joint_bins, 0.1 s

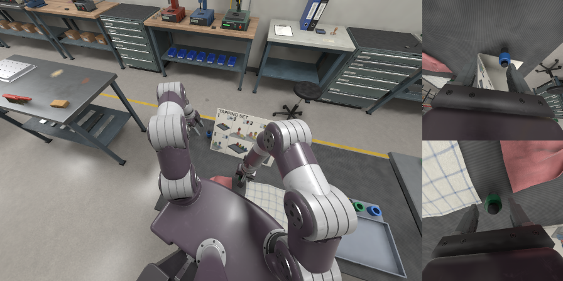R joints -39 38 33 104 0 5 28, 307 12 65, 0 0 -100, -20 98 0, 64. L joints 38 35 49 60 26 51 -134, 426 379 124, 7 -38 -92, 97 22 -2, 64. Torso joints 829. Base. Camera 2 39 851, 46 27 -85, 51 -86 0

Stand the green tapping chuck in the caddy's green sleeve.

128 129 129 127 126 127 130 64 125 136 120 126 128 128 131 172 128 128 128 128
